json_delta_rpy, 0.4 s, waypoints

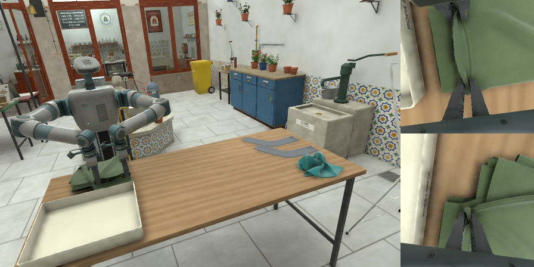R 653 -27 50, -8 0 -100, -100 -5 8, 14. L 647 121 49, -8 -1 -100, -100 -4 8, 13. Base. Camera 1851 146 728, -87 31 -39, 36 93 -7

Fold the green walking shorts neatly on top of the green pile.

{"right": {"position": {"x": -1.8, "y": -0.8, "z": -3.4}, "rotation": {"roll": -0.1, "pitch": 0.1, "yaw": 0.0}, "grip": 0.08}, "left": {"position": {"x": -1.1, "y": 1.0, "z": -1.5}, "rotation": {"roll": 0.0, "pitch": 0.1, "yaw": 0.0}, "grip": 0.06}, "base": {"forward": -0.2, "left": 0.0, "turn_left": 0.0}}
